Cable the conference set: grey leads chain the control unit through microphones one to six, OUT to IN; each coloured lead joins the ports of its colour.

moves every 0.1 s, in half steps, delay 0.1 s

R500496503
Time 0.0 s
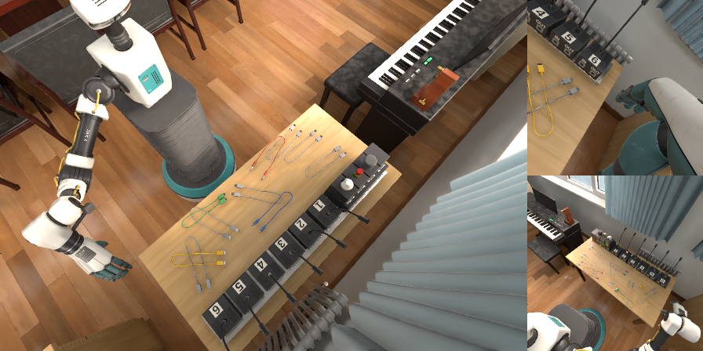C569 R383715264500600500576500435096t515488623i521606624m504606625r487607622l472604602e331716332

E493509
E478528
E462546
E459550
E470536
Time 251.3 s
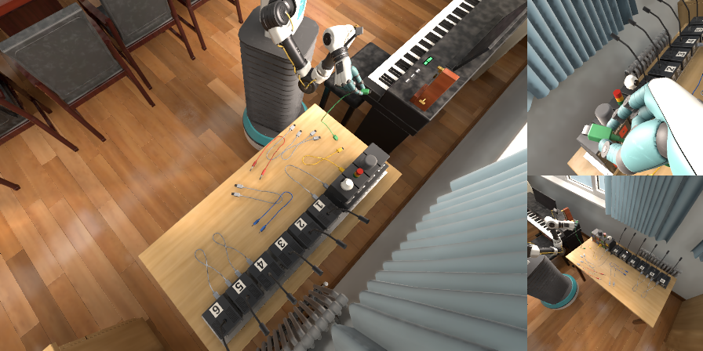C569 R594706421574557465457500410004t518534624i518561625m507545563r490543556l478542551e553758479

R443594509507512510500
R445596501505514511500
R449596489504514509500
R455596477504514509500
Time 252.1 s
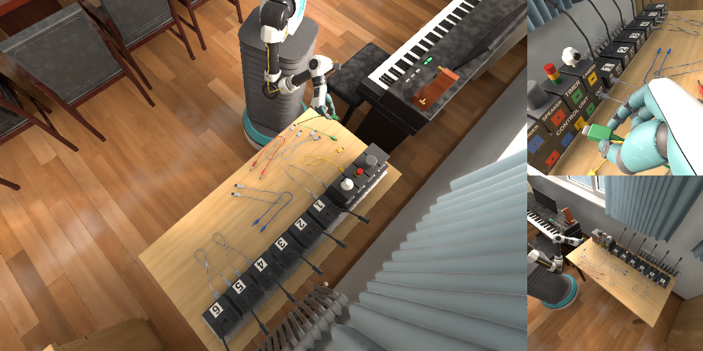C569 R576744414561567457443499418004t518534624i518561625m507545563r490543556l478542551e506767475

R494582424501510504500
R498578422501510504500
R499576421499510503500
R499574421499508503500
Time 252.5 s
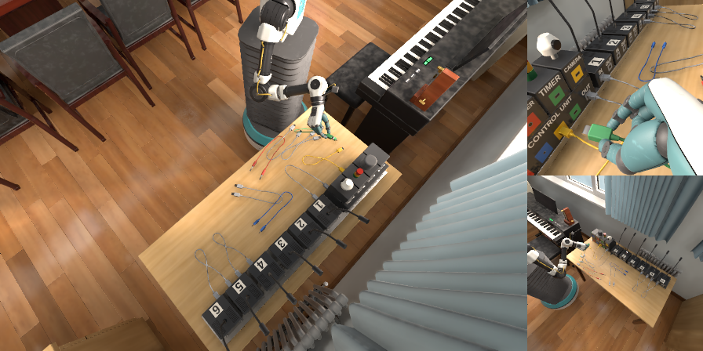C569 R575760398555569454437498422004t518534624i518561625m507545563r490543556l478542551e497763468

R501572420499508503500
R503574418501508504500
R507574418501508502500
R513572419499508503500
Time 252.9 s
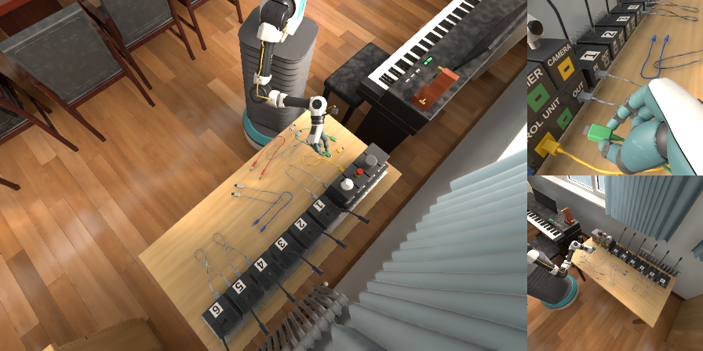C569 R575776383551571451433497425004t518534624i518561625m507545563r490543556l478542551e501761465

R524556425
R538540438
R539518457500500500500
R531506474
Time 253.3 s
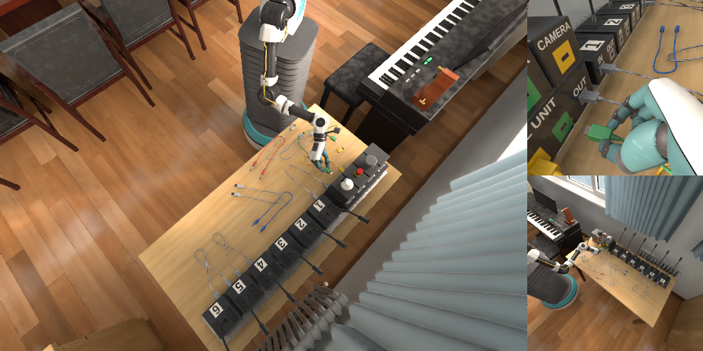C569 R579787369549571450431496427004t518534624i518561625m507545563r490543556l478542551e513761463

R517496489
hold
hold
hold
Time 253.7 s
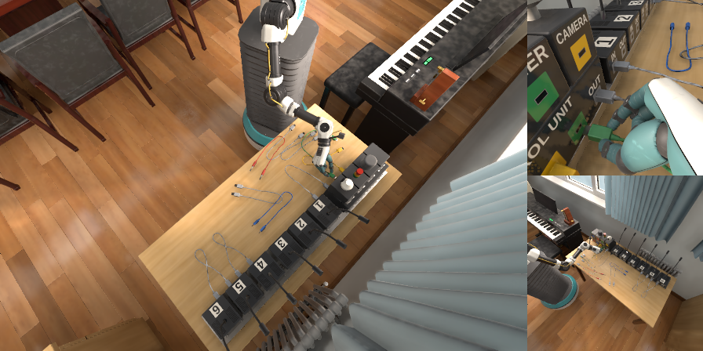C569 R582787366549571450431496427004t518534624i518561625m507545563r490543556l478542551e516761462

hold
hold
hold
R500496500
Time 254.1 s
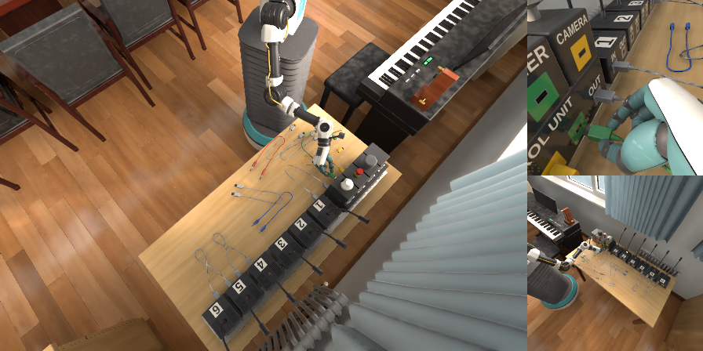C569 R582787366549571450431496427004t518534624i518561625m507545563r490543556l478542551e516761462

hold
hold
R499496503
hold
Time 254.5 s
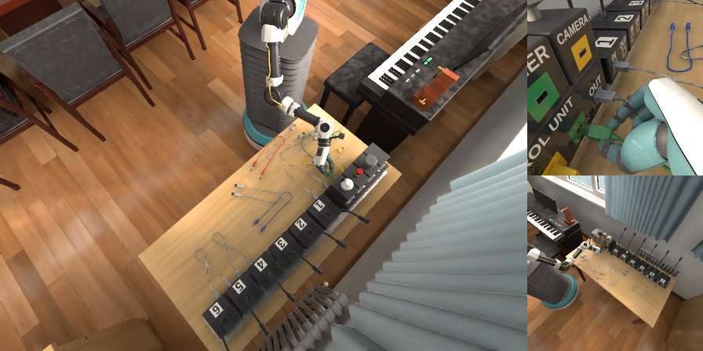C569 R582787366549571450431496427004t518534624i518561625m507545563r490543556l478542551e517761462

hold
hold
hold
hold
